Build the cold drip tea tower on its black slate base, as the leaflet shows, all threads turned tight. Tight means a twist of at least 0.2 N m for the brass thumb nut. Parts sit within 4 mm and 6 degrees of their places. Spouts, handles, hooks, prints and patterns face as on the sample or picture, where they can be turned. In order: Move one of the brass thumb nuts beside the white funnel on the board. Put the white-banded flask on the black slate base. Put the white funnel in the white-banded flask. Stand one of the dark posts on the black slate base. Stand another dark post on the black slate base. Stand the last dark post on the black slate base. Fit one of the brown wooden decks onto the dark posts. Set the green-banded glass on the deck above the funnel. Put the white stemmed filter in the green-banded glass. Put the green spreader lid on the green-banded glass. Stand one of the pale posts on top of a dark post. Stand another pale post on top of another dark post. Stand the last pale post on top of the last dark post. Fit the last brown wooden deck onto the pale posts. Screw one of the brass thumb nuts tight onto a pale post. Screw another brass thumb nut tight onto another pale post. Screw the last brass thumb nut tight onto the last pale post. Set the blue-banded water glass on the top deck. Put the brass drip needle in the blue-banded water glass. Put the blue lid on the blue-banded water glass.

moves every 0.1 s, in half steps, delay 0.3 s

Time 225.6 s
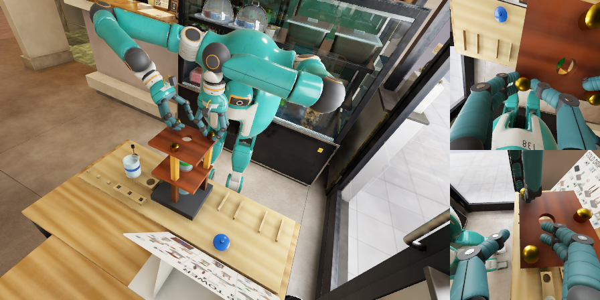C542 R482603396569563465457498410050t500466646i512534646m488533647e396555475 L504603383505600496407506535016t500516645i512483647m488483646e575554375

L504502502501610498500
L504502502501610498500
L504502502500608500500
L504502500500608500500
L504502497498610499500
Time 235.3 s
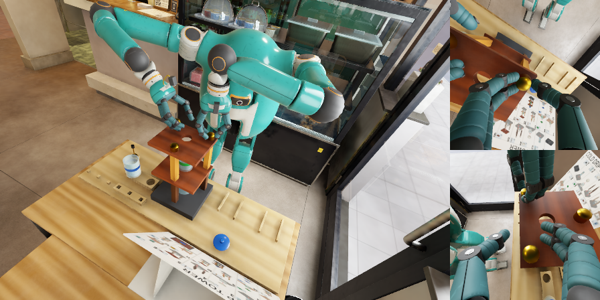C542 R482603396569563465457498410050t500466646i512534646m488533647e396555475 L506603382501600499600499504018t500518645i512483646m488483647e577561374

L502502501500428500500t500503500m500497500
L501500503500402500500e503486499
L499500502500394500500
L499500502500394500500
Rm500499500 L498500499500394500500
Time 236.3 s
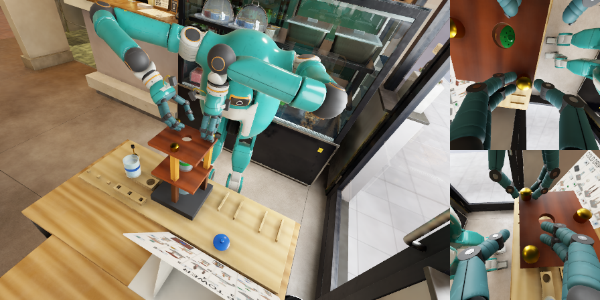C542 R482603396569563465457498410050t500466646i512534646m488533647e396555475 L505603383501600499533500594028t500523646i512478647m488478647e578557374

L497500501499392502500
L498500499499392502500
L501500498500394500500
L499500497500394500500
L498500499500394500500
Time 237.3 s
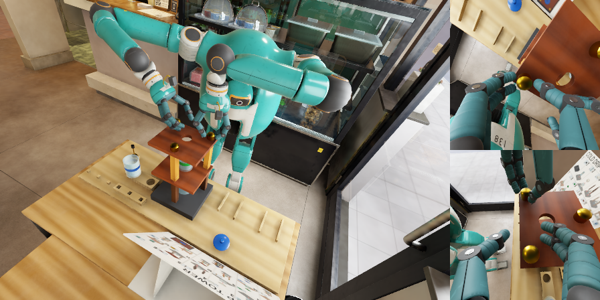C542 R482603396569563465457498410050t500466646i512534646m488533647e396555475 L505603382501600499401501487028t500523646i512478647m488478647e578552374

L500500500500392500500
L502502501500394500500
L500500500500394500500
L500500500500394500500
L502500501500394500500
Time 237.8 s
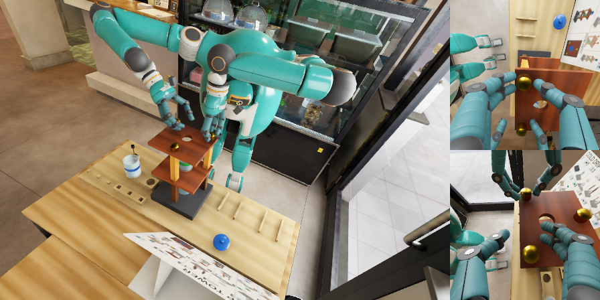C542 R482603396569563465457498410050t500466646i512534646m488533647e396555475 L505603382501600499459499409028t500523646i512478647m488478647e579548375

L502500501500392500500
L502500501500392500500
L500500500500418500500
L500500500500460500500
hold
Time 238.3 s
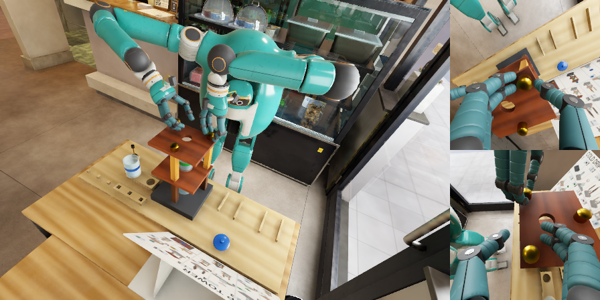C542 R482603396569563465457498410050t500466646i512534646m488533647e396555475 L505603382501600499564499423028t500523646i512478647m488478647e579544376

hold
Lt500495500i500504500m500504500
L499500497499502502500t500494500i500505500m500505500
Li500505500m500505500
L500500500500502500500t500497499i500502500m500502500
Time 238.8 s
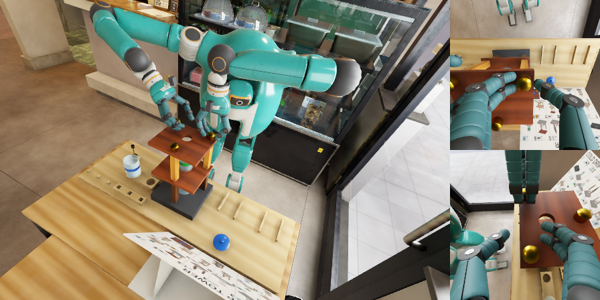C542 R482603396569563465457498410050t500466646i512534646m488533647e396555475 L506603382501600499588499452028t500523646i512478647m488478647e579542377

Lt500493497i500505498m500505498
L500500500500510500500t500488495i500508497m500509497
L498500499500546500500t500490496i500507497m500508497
L498500499500586500500t500490496
Rm500499500 L497498501500604500500i500507498m500508497
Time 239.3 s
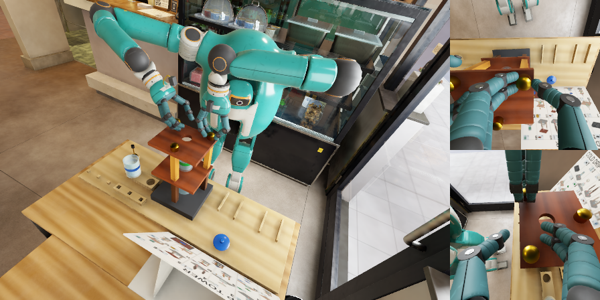C542 R482603396569563465457498410050t500466646i512534646m488533647e396555475 L506603382501600499587499451019t500518646i512482647m488482647e579542377

L497498501500608500500t500490496
L498498499500608500500
L498500499500606500500
L499500502498606499500
L499498502498608499500
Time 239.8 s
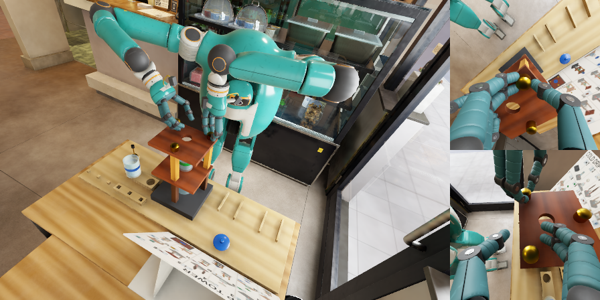C542 R482603396569563465457498410050t500466646i512534646m488533646e396555475 L505603382500600499530499405017t500517645i512483646m488483646e579546376

L499498502501608498500
L500498500501608498500
L500498500500608500500
L500500500500608500500
L499498502500606500500e500504500
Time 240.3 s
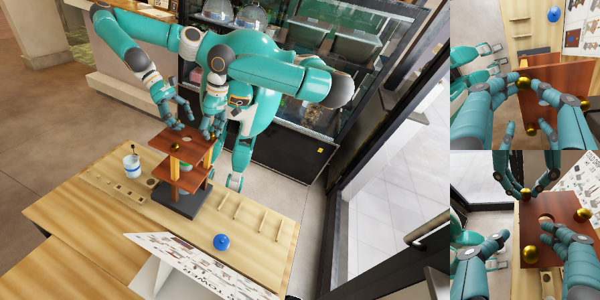C542 R482603396569563465457498410050t500466646i512534646m488533646e396555475 L505603382501600499443499418017t500517645i512483646m488483646e578550375

L501498503500606500500
L502498501500608500500
L502500501500608500500
L502498501500608500500
L502498501498608499500
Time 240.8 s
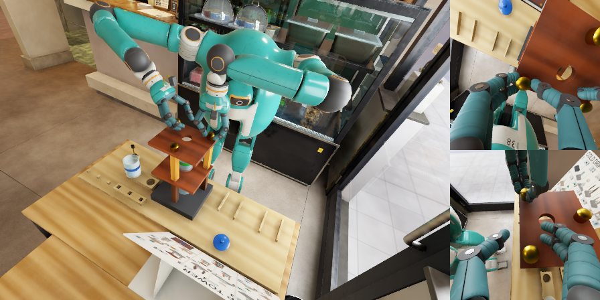C542 R482603396570563465457498410050t500466646i512534646m488533646e396555475 L505603382501600499401501515017t500517645i512483646m488483646e578553374

L500498500498608499500
L501498498500608500500
Rm500499500 L501498498500608500500
L503498499500606500500
L500498500501606498500
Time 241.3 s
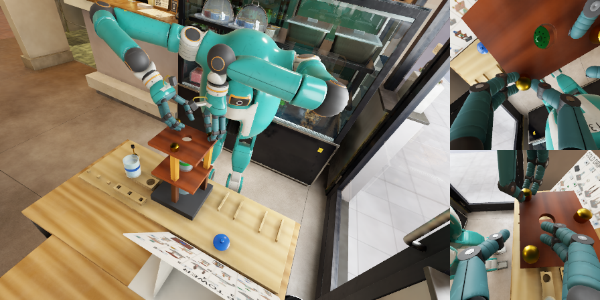C542 R482603396570563465457498410050t500466646i512534646m488533646e396555475 L505603383501600498462502592017t500517645i512483646m488483646e578556374

L501498498501608498500
L501498498500608500500
L500498500500608500500
L500498500500608500500
L500498500500600500500
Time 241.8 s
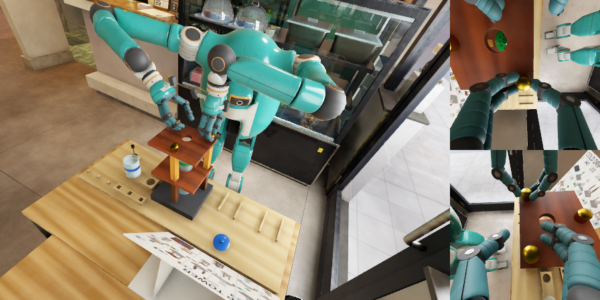C542 R482603396569563465457498410050t500466646i512534646m488533646e396555475 L505603383501600499559500581017t500517645i512483646m488483646e577559374

L500498500500562500500
Rm500499501 L500498500500522500500
hold
hold
hold
